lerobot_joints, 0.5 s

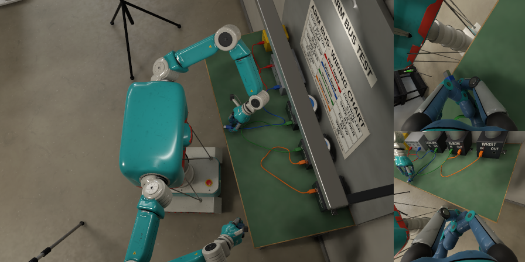R joints 107 122 -94 123 -42 54 -67, 385 -367 183, 43 61 -67, -2 -74 -68, 19, tips 0 9 111, -18 0 73, 0 41 123, 13 0 96. L joints 119 42 -120 101 -19 66 131, 331 93 31, -60 -20 -78, -7 98 -20, 10, tips 0 -8 112, -17 0 74, 0 -32 123, 13 0 96. Torso joints 334. Base. Camera 391 -515 1577, -13 34 -93, 99 4 -12
{"right_j1.pos": 107.0, "right_j2.pos": 121.8, "right_j3.pos": -93.9, "right_j4.pos": 122.7, "right_j5.pos": -41.6, "right_j6.pos": 54.1, "right_j7.pos": -67.1, "right_grip.pos": 15, "right_thumb_x.pos": 0.0, "right_thumb_y.pos": 8.8, "right_thumb_z.pos": 110.9, "right_index_x.pos": -17.6, "right_index_y.pos": 0.0, "right_index_z.pos": 73.4, "right_middle_x.pos": 0.0, "right_middle_y.pos": 41.5, "right_middle_z.pos": 123.2, "right_ring_x.pos": 13.0, "right_ring_y.pos": 0.0, "right_ring_z.pos": 95.8, "left_j1.pos": 119.3, "left_j2.pos": 41.6, "left_j3.pos": -120.4, "left_j4.pos": 101.3, "left_j5.pos": -18.6, "left_j6.pos": 65.6, "left_j7.pos": 130.6, "left_grip.pos": 8, "left_thumb_x.pos": 0.0, "left_thumb_y.pos": -8.2, "left_thumb_z.pos": 111.9, "left_index_x.pos": -17.2, "left_index_y.pos": 0.0, "left_index_z.pos": 74.1, "left_middle_x.pos": 0.0, "left_middle_y.pos": -31.7, "left_middle_z.pos": 123.4, "left_ring_x.pos": 13.0, "left_ring_y.pos": 0.0, "left_ring_z.pos": 96.3, "t1.pos": 333.6, "forward.pos": 0.0, "left.pos": 0.0, "turn_left.pos": 0.0}

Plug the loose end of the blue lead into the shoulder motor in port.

{"right_j1.pos": 107.0, "right_j2.pos": 121.9, "right_j3.pos": -93.8, "right_j4.pos": 122.8, "right_j5.pos": -41.6, "right_j6.pos": 54.1, "right_j7.pos": -67.0, "right_grip.pos": 3, "right_thumb_x.pos": 0.0, "right_thumb_y.pos": 23.1, "right_thumb_z.pos": 93.1, "right_index_x.pos": -17.2, "right_index_y.pos": 0.0, "right_index_z.pos": 79.5, "right_middle_x.pos": 0.0, "right_middle_y.pos": 41.4, "right_middle_z.pos": 123.2, "right_ring_x.pos": 14.4, "right_ring_y.pos": 0.0, "right_ring_z.pos": 97.3, "left_j1.pos": 127.6, "left_j2.pos": 47.1, "left_j3.pos": -116.3, "left_j4.pos": 110.7, "left_j5.pos": -25.7, "left_j6.pos": 82.2, "left_j7.pos": 118.2, "left_grip.pos": 0, "left_thumb_x.pos": 0.0, "left_thumb_y.pos": -22.5, "left_thumb_z.pos": 92.8, "left_index_x.pos": -17.1, "left_index_y.pos": 0.0, "left_index_z.pos": 79.7, "left_middle_x.pos": 0.0, "left_middle_y.pos": -23.0, "left_middle_z.pos": 121.3, "left_ring_x.pos": 14.2, "left_ring_y.pos": 0.0, "left_ring_z.pos": 97.3, "t1.pos": 333.6, "forward.pos": 0.0, "left.pos": 0.0, "turn_left.pos": 0.0}
